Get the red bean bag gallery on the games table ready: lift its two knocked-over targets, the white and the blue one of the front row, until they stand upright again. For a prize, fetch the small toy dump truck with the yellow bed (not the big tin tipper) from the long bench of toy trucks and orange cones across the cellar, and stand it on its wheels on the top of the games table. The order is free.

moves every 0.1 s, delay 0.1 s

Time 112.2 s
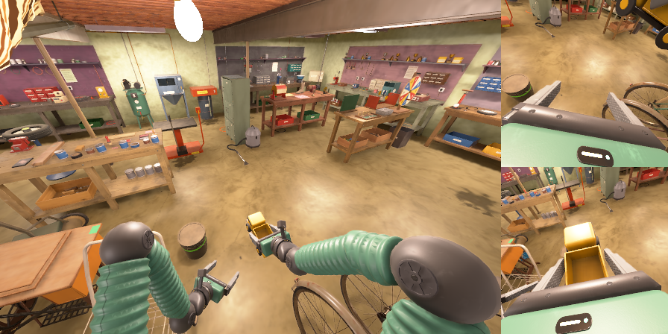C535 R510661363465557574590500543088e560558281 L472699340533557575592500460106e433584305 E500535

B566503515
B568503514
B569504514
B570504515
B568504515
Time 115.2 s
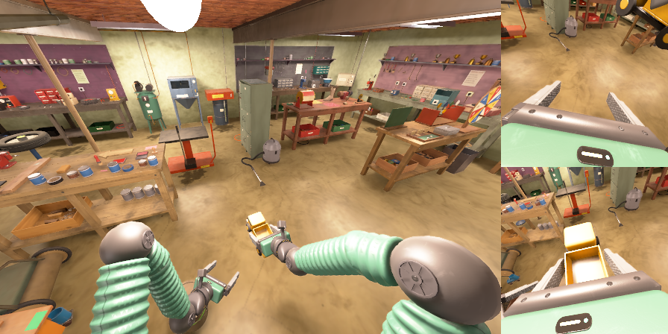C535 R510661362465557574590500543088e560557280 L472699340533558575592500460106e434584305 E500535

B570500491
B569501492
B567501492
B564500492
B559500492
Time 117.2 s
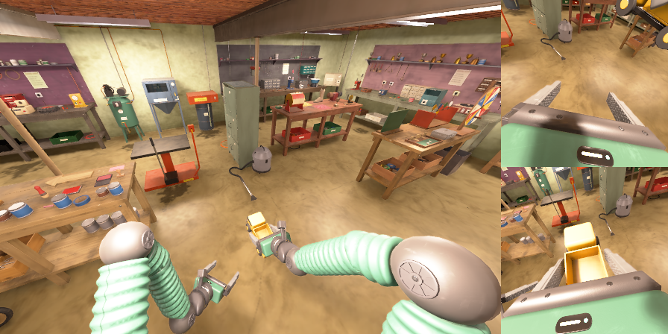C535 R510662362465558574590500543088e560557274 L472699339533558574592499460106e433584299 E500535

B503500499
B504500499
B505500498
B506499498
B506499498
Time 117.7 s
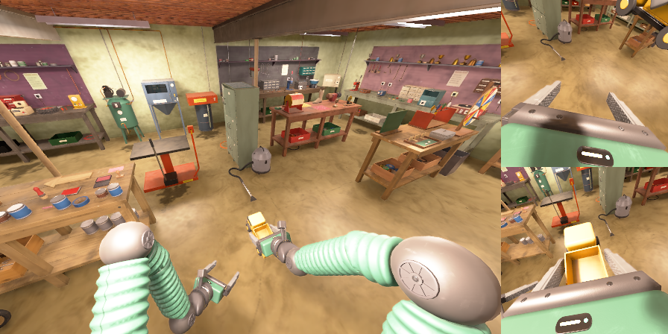C535 R510661362465557574590500543088e561557276 L472699340533558575592499460106e434584301 E500535

B507499498
B508499498
B509499498
B509500497
B509500497
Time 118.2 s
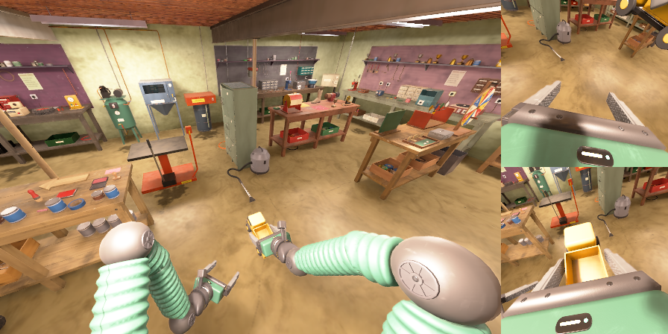C535 R510661363465557574590500543088e560557277 L472699340533557575592500460106e433584302 E500535

B510499497
B511499497
B511499497
B510499496
B510499496
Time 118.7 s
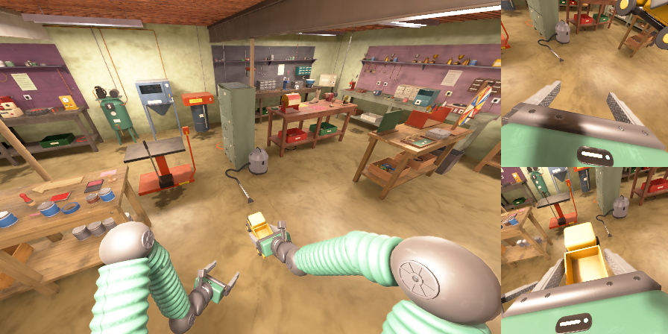C535 R510661362465557574590500543088e561557277 L472699340533557575592499460106e434584302 E500535

B511499497
B511499497
B510499497
B510499497
B510499497
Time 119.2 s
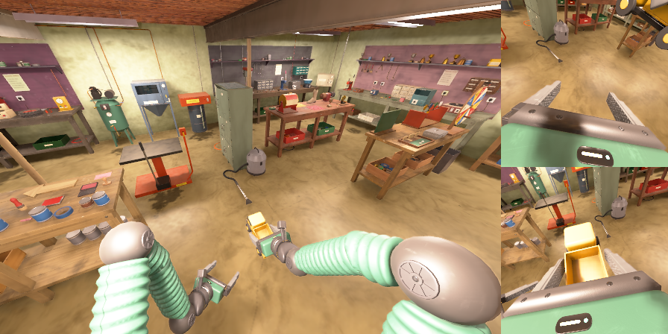C535 R510661362465557574590500543088e560557276 L472699340533558575592499460106e434584301 E500535

B509499497
B509499497
B508499498
B508499498
B507500498
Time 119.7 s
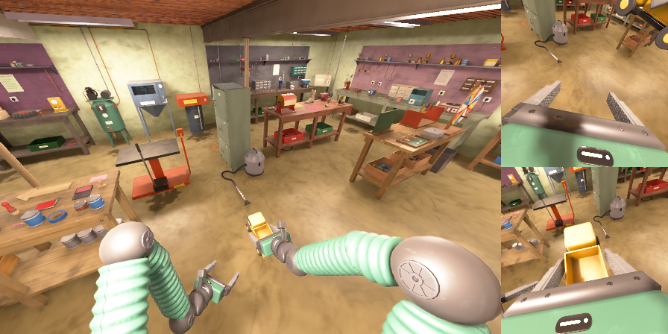C535 R510661362465557574590500543088e560557276 L472699340533558575592500460106e434584301 E500535

B506500498
B505499498
B505499498
B504500499
hold
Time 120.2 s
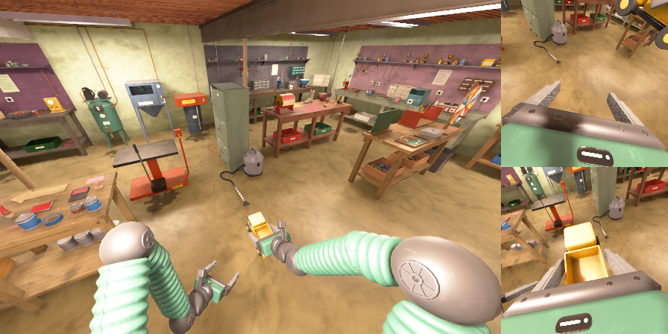C535 R510661362465557574590500543088e560557276 L472699340533557575592500460106e434584301 E500535

B502500499
hold
hold
hold
hold
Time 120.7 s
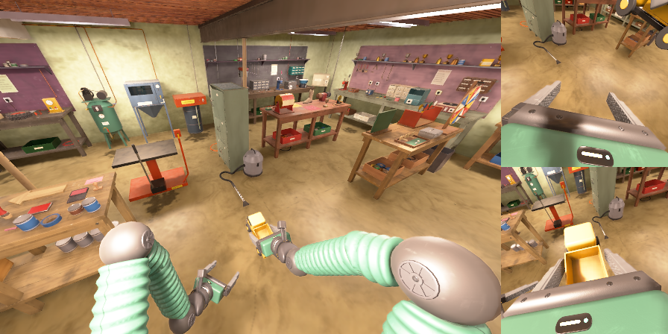C535 R510661362465557574590500543088e560557276 L472699340533558575592500460106e433584301 E500535

hold
hold
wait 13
B502499499
B509494495
B518488491
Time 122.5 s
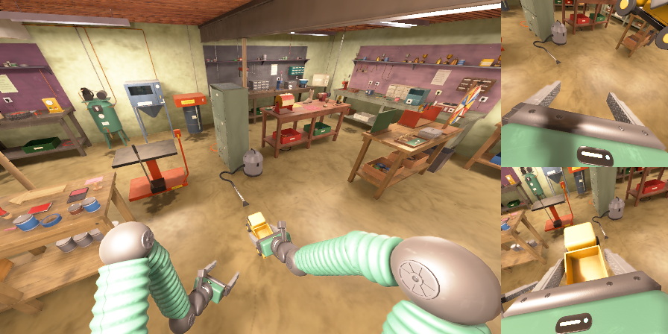C535 R510661362465557574590500543088e561557276 L472699340533557575592499460106e434584301 E500535

B527482486
B536477481
B543472477
B548468475
B552466473
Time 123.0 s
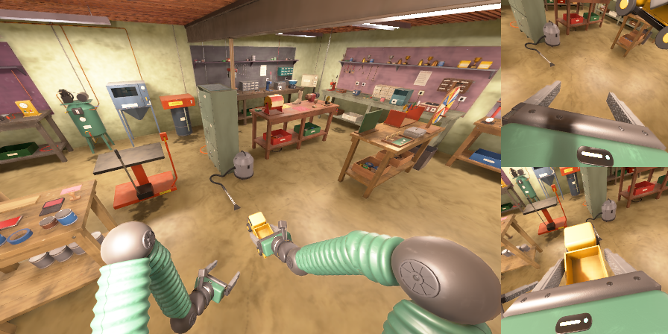C535 R512661363465557574590500543088e563558277 L474699341534557575591499460106e436584302 E500535

B554465471
B554464471
B553465472
B550467473
B546470476
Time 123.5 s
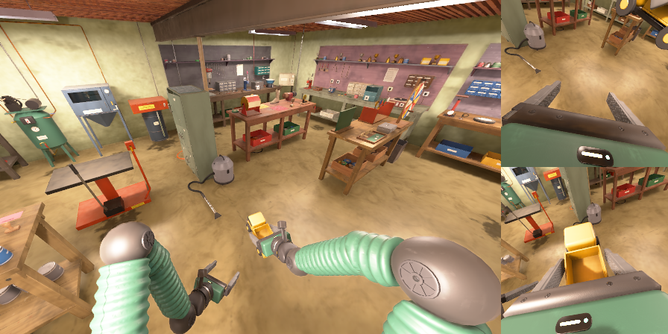C535 R510662362465557574590500543088e563557278 L472699340533558575591499460106e436584304 E500535

B540474479
B532479483
B523485487
B514491492
B506497497
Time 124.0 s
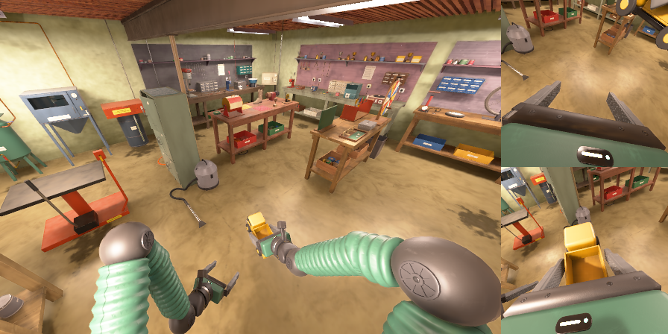C535 R509662361464557574590501543088e558557274 L471699339533558575592500460106e431584300 E500535

B504500499
B508502499
B514502497
B521502496
B527503495
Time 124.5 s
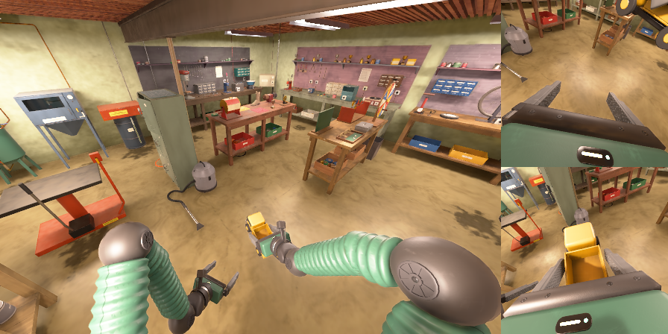C535 R510661363465557574590499543088e561558280 L472698341533557575592500460106e434584305 E500535

B532504494
B537505493
B543505493
B547506492
B551507490
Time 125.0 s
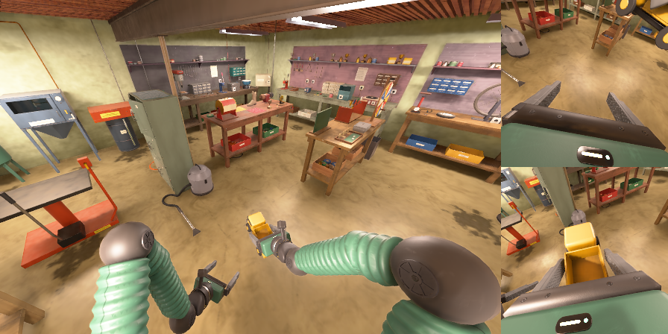C535 R510661363465557574590500543088e560558280 L472699341533557575592500460106e433584305 E500535

B555507489
B560507489
B563508489
B565508488
B567508487
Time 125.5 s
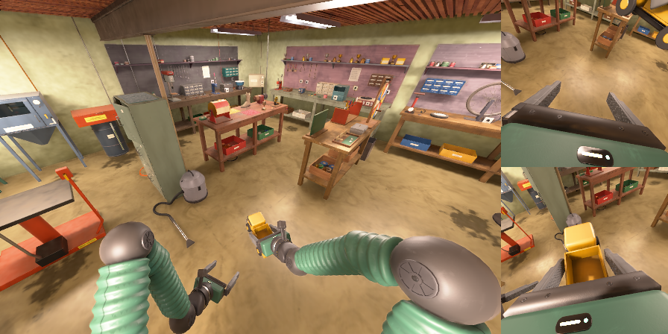C535 R510661363465557574590500543088e560558280 L472699340533558575592500460106e433584305 E500535

B570508487
B571509487
B572509487
B572509486
B573509486
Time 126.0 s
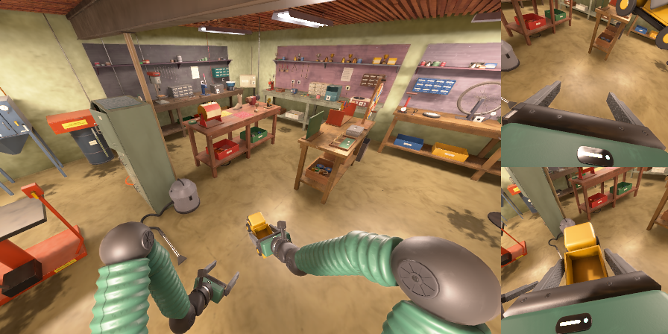C535 R510661362465557574590500543088e560557280 L472699340533558575592499460106e434584305 E500535

B572509487
B571508487
B569508487
B567508488
B565508488
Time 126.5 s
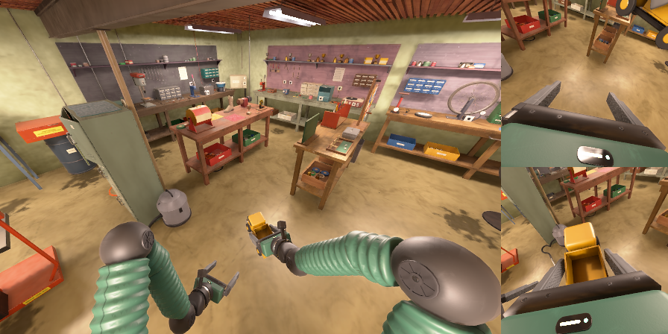C535 R510661362465557574590500543088e561557276 L472699340533558575592499460106e434584300 E500535

B562508488
B559507489
B555507490
B551506491
B546506491
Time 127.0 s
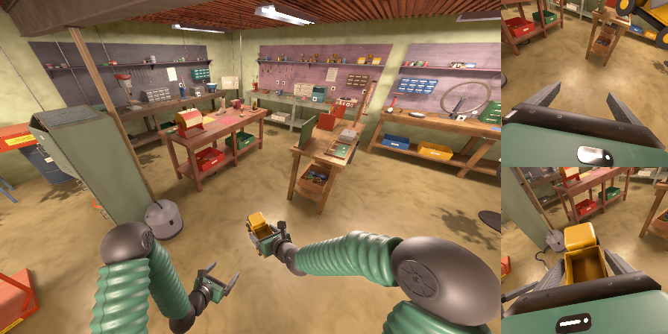C535 R510662362465557574590500543088e560557278 L472699339533558575591499460106e434584303 E500535

B541505492
B536505493
B531504494
B526503495
B520502497
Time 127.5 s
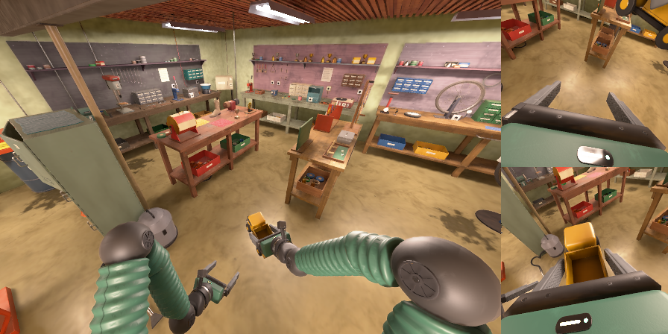C535 R510662362465557574590500543088e561557275 L472699339533558575591499460106e434584300 E500535

B514502498
B508502498
B504501499
B504500499
B509501498
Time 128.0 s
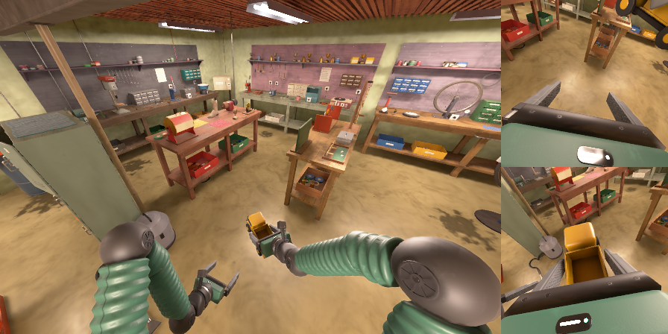C535 R510661362465557574590500543088e561557276 L472699340533558575591499460106e434584301 E500535

B515502497
B521503496
B527503495
B533504494
B538505492
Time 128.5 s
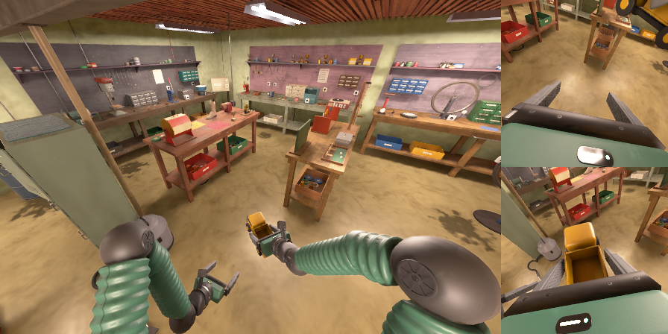C535 R510661363465557574590500543088e560558277 L472699341533557575592500460106e433584302 E500535

B542506491
B547506491
B551506490
B555506489
B559507488
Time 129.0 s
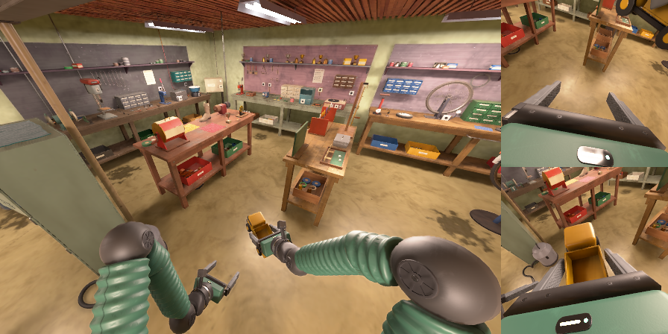C535 R510661363465557574590500543088e560558280 L472699340533557575592500460106e434584305 E500535

B563508487
B565508487
B567508486
B570508486
B571508486
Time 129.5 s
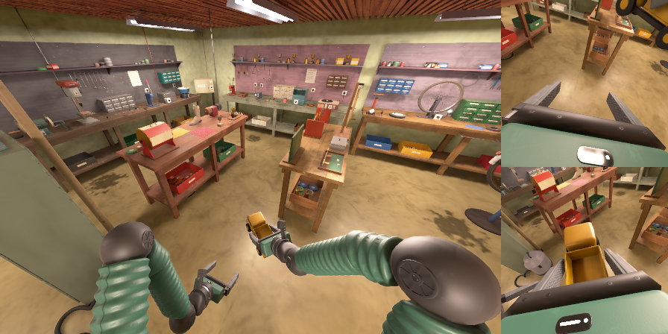C535 R510661363465557574590500543088e560557280 L472699340533557575592499460106e434584305 E500535

B572509486
B573509485
B573509485
B572508485
B571508486
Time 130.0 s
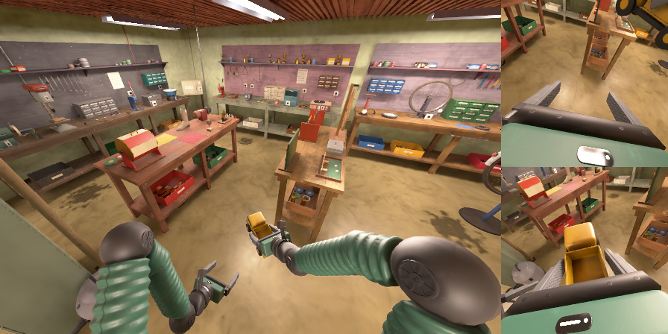C535 R510661362465557574590500543088e560557279 L472699340533558575592499460106e434584305 E500535

B570508486
B568509486
B565508487
B562508488
B560507488
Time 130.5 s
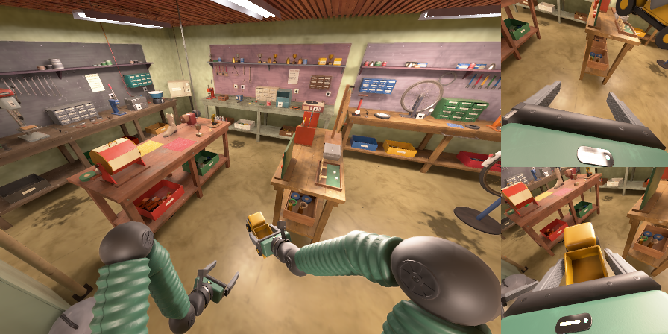C535 R510662362465557574590500543088e560557278 L472699340533558575592499460106e434584304 E500535

B556507488
B552506489
B548506491
B543505492
B538505492
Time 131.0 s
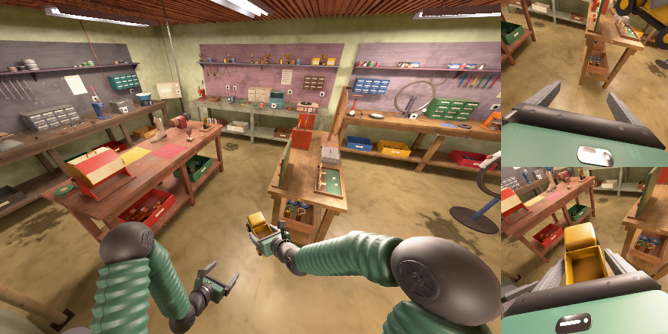C535 R510662362465557574590500543088e561557275 L472699339533558575591499460106e434584300 E500535

B533504493
B528504494
B522503496
B516502497
B510501498
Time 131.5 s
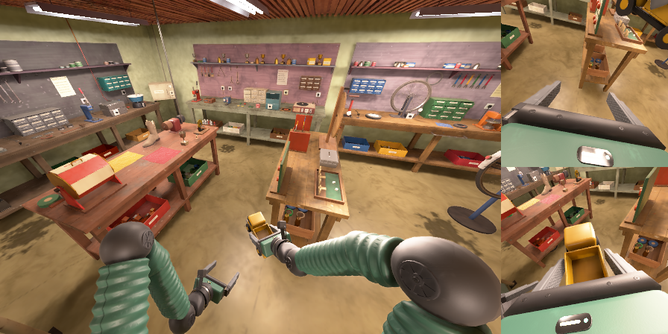C535 R510662362465558574590500543088e561557275 L472699339533558575591499460106e434584300 E500535

B505501499
hold
hold
hold
hold
